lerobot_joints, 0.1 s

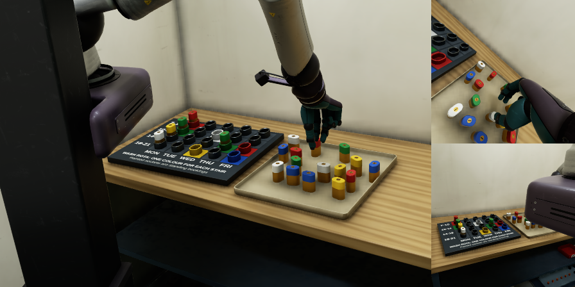R joints 88 70 38 99 33 -5 -95, 396 -388 104, 0 0 -100, 95 -32 0, 29, tips 15 25 124, 24 68 126, 7 69 126, -10 40 66, -22 39 60. Torso joints 913. Camera -842 -457 629, 90 22 -39, 20 -98 -9
{"j1.pos": 88.3, "j2.pos": 70.2, "j3.pos": 37.6, "j4.pos": 98.8, "j5.pos": 32.5, "j6.pos": -5.4, "j7.pos": -94.5, "grip.pos": 30, "thumb_x.pos": 15.3, "thumb_y.pos": 24.8, "thumb_z.pos": 124.3, "index_x.pos": 23.7, "index_y.pos": 68.4, "index_z.pos": 125.6, "middle_x.pos": 6.8, "middle_y.pos": 68.7, "middle_z.pos": 125.6, "ring_x.pos": -9.6, "ring_y.pos": 40.0, "ring_z.pos": 65.9, "little_x.pos": -21.7, "little_y.pos": 38.9, "little_z.pos": 59.8, "t1.pos": 912.7}

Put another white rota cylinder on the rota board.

{"j1.pos": 90.4, "j2.pos": 73.4, "j3.pos": 37.6, "j4.pos": 96.4, "j5.pos": 32.7, "j6.pos": -5.5, "j7.pos": -96.6, "grip.pos": 30, "thumb_x.pos": 14.9, "thumb_y.pos": 24.4, "thumb_z.pos": 124.5, "index_x.pos": 23.7, "index_y.pos": 68.3, "index_z.pos": 125.6, "middle_x.pos": 6.7, "middle_y.pos": 68.7, "middle_z.pos": 125.5, "ring_x.pos": -9.7, "ring_y.pos": 40.0, "ring_z.pos": 65.7, "little_x.pos": -21.5, "little_y.pos": 38.9, "little_z.pos": 59.3, "t1.pos": 912.8}
